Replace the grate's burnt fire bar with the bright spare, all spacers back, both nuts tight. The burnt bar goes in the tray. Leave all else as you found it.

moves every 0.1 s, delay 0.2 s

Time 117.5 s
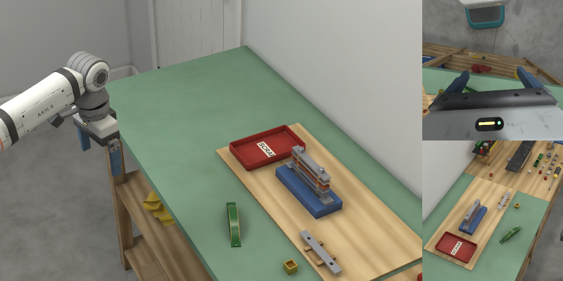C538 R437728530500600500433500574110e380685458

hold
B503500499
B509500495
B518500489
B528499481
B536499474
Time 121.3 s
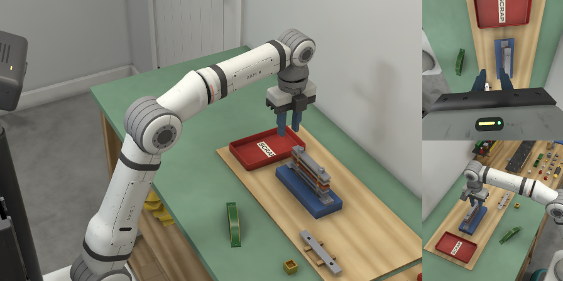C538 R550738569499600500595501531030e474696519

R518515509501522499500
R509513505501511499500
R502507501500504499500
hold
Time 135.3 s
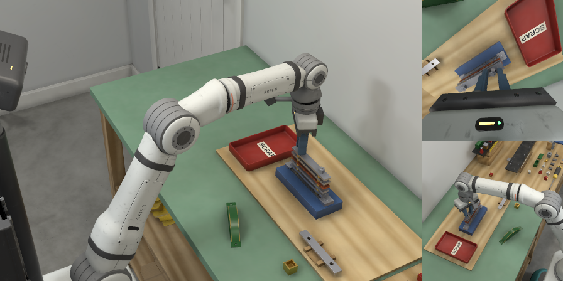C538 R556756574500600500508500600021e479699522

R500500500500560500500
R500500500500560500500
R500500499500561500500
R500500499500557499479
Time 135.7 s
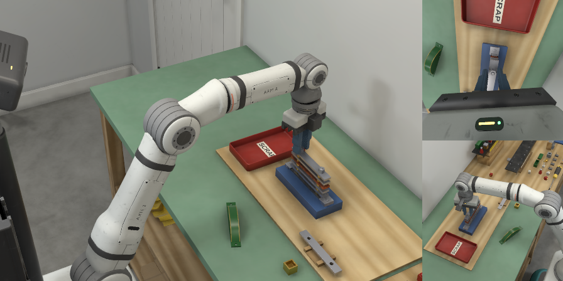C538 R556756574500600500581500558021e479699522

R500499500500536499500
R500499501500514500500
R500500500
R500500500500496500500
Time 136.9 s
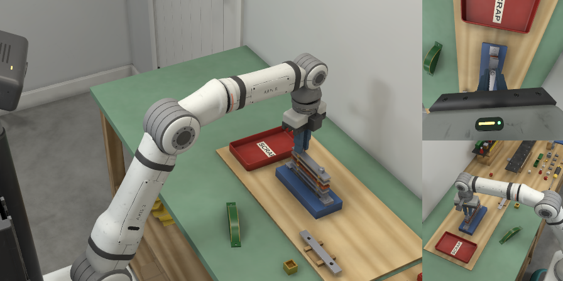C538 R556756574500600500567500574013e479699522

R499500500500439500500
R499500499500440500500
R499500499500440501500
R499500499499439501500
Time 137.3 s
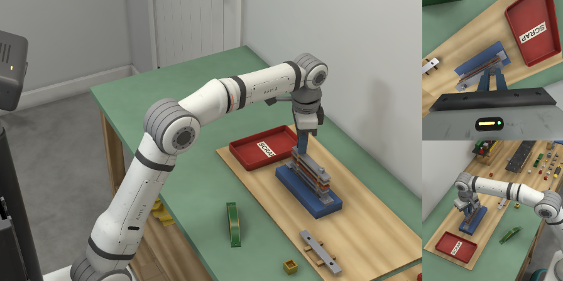C538 R556756574500600500486500599013e479699522

R499500499499439500500
R499500499500440500500
R499500499500440500500
R499500499500439500500
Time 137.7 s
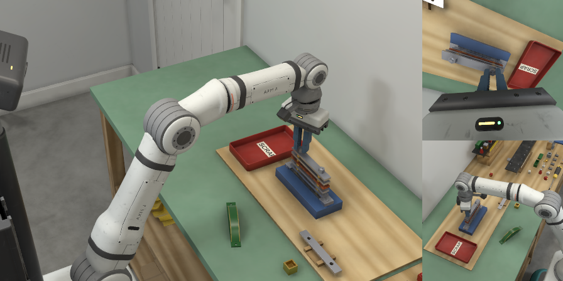C538 R556756575500600500410500543013e479699522

R500500499500439500500
R500500499499440500500
R500499499500440500500
R500499499500439500500
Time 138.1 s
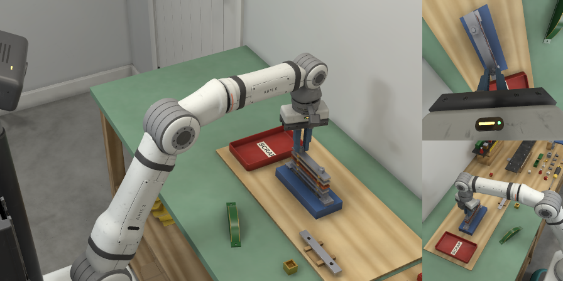C538 R556756575500600500405500469013e479699522

R500499499500439500500
R500499499500439500500
R500499499500440500500
R500499499500444500500
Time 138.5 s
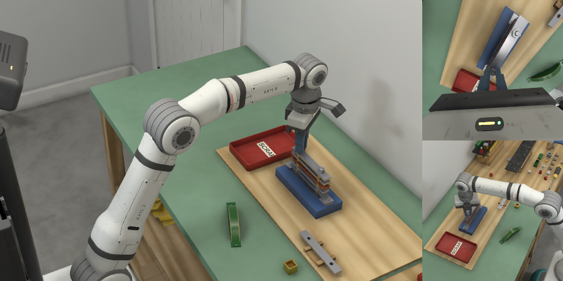C538 R556756575500600500463500407013e479699522

R500500499500464500500
R500500500500485500500
hold
hold
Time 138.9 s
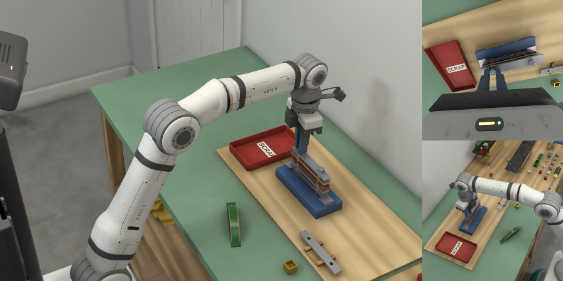C538 R556756574500600500535500406013e479699522

R500500500500501500510
R500500500500500500508
R500500500500500500500
hold
hold
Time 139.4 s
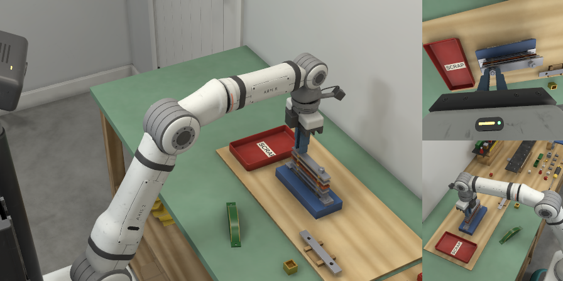C538 R556756574500600500537500407013e479699522

hold
R500499500500504500500
R500499500500524500500
R500500499500546500500
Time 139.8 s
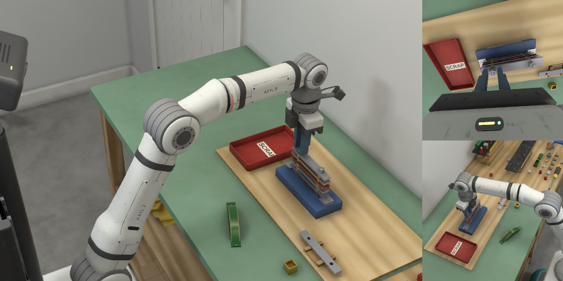C538 R556756574500600500537500407021e479699522

R500500499500558500500
R500500500500560500500
R500499500500561500500
R500500500500561500500
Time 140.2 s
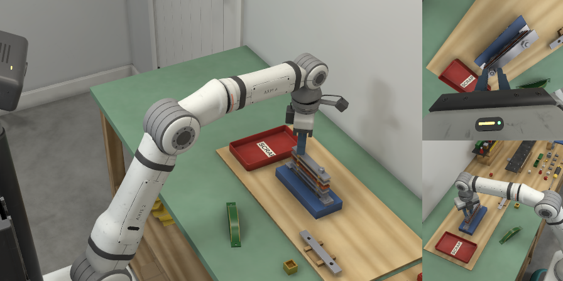C538 R556756574500600500473500404021e479699522

R500500500499561500500
R500500500499560500500
R500500500500560500500
R500499500500561500500
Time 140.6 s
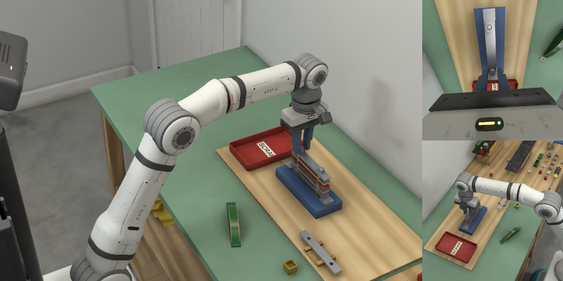C538 R556756574500600500409500459021e479699522

R500499500500561500500
R500500500500560500500
R499500500500560500500
R499500500500561500500
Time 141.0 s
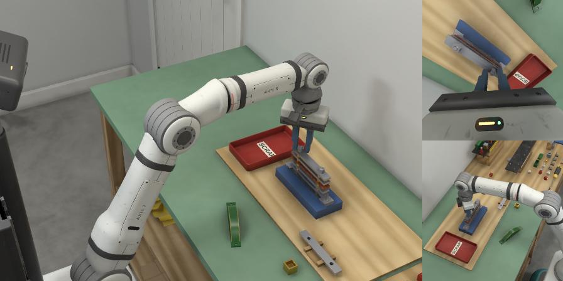C538 R556756574500600500410500544021e479699522

R500500500500561500500
R500500499500560500500
R500499500500560500500
R500499500500561500500
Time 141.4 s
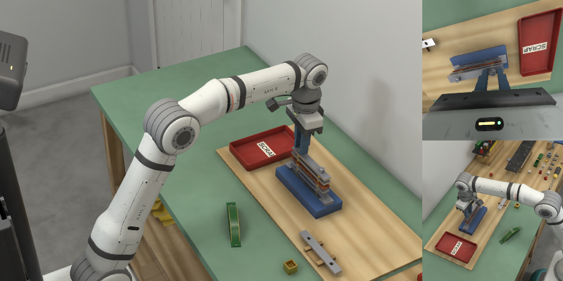C538 R556756574500600500476500597021e479699522

R500500500500561500500
R500500500500560500500
R500500500500560500500
R500500500500561500500
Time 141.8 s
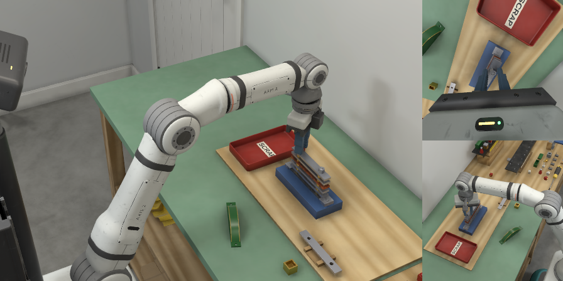C538 R556756574500600500567500574021e479699522

R500500500500561500500
R500500500500557500479
R500499500500536500500
R500499500500514500500
